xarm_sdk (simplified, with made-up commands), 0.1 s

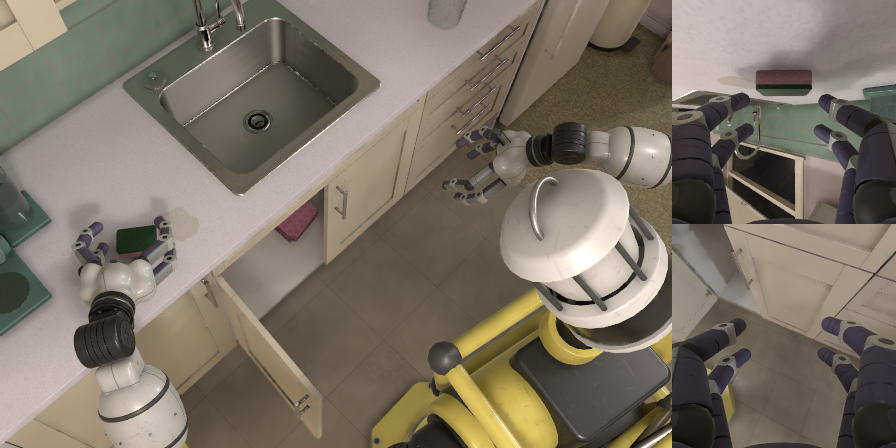R 641 -345 591, 54 41 -73, 61 -79 1, 125, tips 29 -75 235, 29 75 235, -29 75 235, -29 -75 234. L 804 553 823, 80 -38 -47, 43 90 1, 114, tips 29 70 235, 29 -70 235, -29 -69 234, -29 69 234. Camera 18 533 2141, 38 -27 -89, -54 -84 2
right.set_servo_cartesian([640.8, -345.3, 590.9, 179.6, -42.7, 37.8])
right.set_gripper_position(526)
right.move_thumb(29.5, -75.2, 234.8)
right.move_index(29.5, 75.3, 234.7)
right.move_middle(-29.5, 75.3, 234.7)
right.move_ring(-29.5, -75.3, 234.4)
left.set_servo_cartesian([804.3, 553.2, 822.9, 178.3, 62.1, 152.8])
left.set_gripper_position(479)
left.move_thumb(29.1, 69.6, 234.7)
left.move_index(29.5, -69.7, 234.9)
left.move_middle(-29.5, -69.1, 234.3)
left.move_ring(-29.5, 69.4, 234.4)

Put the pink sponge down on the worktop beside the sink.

right.set_servo_cartesian([640.7, -345.2, 591.0, 179.5, -42.7, 37.8])
right.set_gripper_position(527)
right.move_thumb(29.5, -75.8, 234.8)
right.move_index(29.5, 74.9, 234.4)
right.move_middle(-29.5, 74.9, 234.4)
right.move_ring(-29.5, -75.6, 234.4)
left.set_servo_cartesian([774.5, 558.3, 856.9, 178.5, 62.0, 152.7])
left.set_gripper_position(484)
left.move_thumb(29.1, 69.9, 234.7)
left.move_index(29.5, -70.1, 235.0)
left.move_middle(-29.5, -69.3, 234.1)
left.move_ring(-29.5, 69.2, 234.2)
